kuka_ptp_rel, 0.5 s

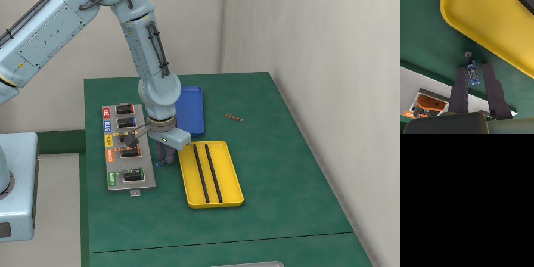R joints -13 43 6 119 -18 17 -18, 489 142 17, 5 3 -100, 69 -72 1, 18. Torso joints 524. Camera 320 -1234 960, 16 83 -53, 99 -16 4

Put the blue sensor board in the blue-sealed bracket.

PTP_REL {A1 -0.17, A2 0.48, A3 -0.16, A4 -0.04, A5 0.07, A6 -0.58, A7 0.28}
GRIP(9.2)
